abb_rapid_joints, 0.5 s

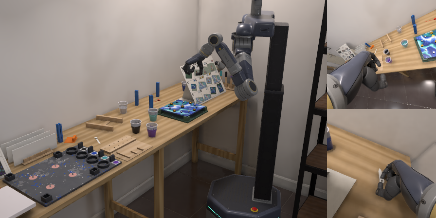R joints 76 47 -26 24 65 -59 -56, 389 -637 13, 14 32 -94, 92 -40 0, 6, tips 17 29 106, 19 55 108, 6 43 67, -10 41 60, -22 40 54. L joints 98 56 -47 127 74 -105 7, 322 379 365, 0 0 -100, -100 0 0, 15, tips 17 -26 107, 17 -68 108, 6 -44 74, -10 -40 66, -21 -39 60. Torso joints 710. Base. Camera -37 2302 934, 25 -90 -36, -96 -26 0
T_ROB_R: MoveAbsJ [75.8,47.0,-25.9,23.8,65.2,-58.7,-55.6], vmax, fine, tool0;
T_ROB_R: g_MoveTo 5.5;
T_ROB_R: Set_thumb [17.1,28.7,106.0];
T_ROB_R: Set_index [18.7,55.1,107.6];
T_ROB_R: Set_middle [6.1,43.4,67.0];
T_ROB_R: Set_ring [-10.2,40.7,60.0];
T_ROB_R: Set_little [-21.6,40.1,54.3];
T_ROB_L: MoveAbsJ [98.0,56.4,-46.7,126.9,74.0,-105.4,6.9], vmax, fine, tool0;
T_ROB_L: g_MoveTo 15.1;
T_ROB_L: Set_thumb [17.5,-25.9,106.6];
T_ROB_L: Set_index [17.1,-68.3,107.6];
T_ROB_L: Set_middle [6.3,-43.6,73.8];
T_ROB_L: Set_ring [-9.5,-40.0,65.8];
T_ROB_L: Set_little [-20.9,-38.8,59.7];
Set_torso [710.2];
Set_base [0.0,0.0,0.0];

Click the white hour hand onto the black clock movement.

T_ROB_R: MoveAbsJ [83.0,45.8,-32.2,46.6,60.8,-69.8,-37.9], vmax, fine, tool0;
T_ROB_R: g_MoveTo 0.0;
T_ROB_R: Set_thumb [18.1,31.3,105.0];
T_ROB_R: Set_index [19.7,50.1,105.6];
T_ROB_R: Set_middle [6.1,44.4,65.5];
T_ROB_R: Set_ring [-10.3,41.7,58.5];
T_ROB_R: Set_little [-21.6,41.1,52.8];
T_ROB_L: MoveAbsJ [97.9,56.5,-46.6,126.8,74.1,-105.5,7.1], vmax, fine, tool0;
T_ROB_L: Set_thumb [17.4,-25.6,106.6];
T_ROB_L: Set_middle [6.3,-43.8,73.3];
T_ROB_L: Set_ring [-9.6,-39.9,65.7];
T_ROB_L: Set_little [-20.6,-38.8,59.7];
Set_base [0.0,0.1,0.0];
